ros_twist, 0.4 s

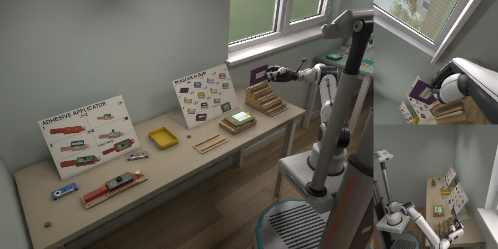R 749 -71 190, -20 98 9, 98 21 -5, 0, tips 20 56 176, 34 73 178, 6 75 177, -14 57 84, -30 58 76. Base. Camera -716 944 924, 80 -25 -54, -32 -95 -4

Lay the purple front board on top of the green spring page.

twist: {linear: {x: -0.105, y: 0.077, z: 0.041}, angular: {x: -0.24, y: 0.58, z: -0.05}}
gripper: {position: 0.000}
thumb: {thumb_x: 0.000, thumb_y: 0.000, thumb_z: 0.000}
index: {index_x: 0.000, index_y: 0.000, index_z: 0.000}
middle: {middle_x: 0.000, middle_y: 0.000, middle_z: 0.000}
ring: {ring_x: -0.002, ring_y: 0.003, ring_z: -0.006}
little: {little_x: -0.001, little_y: 0.002, little_z: -0.006}
cmd_vel: {linear: {x: 0.000, y: 0.000}, angular: {z: 0.000}}
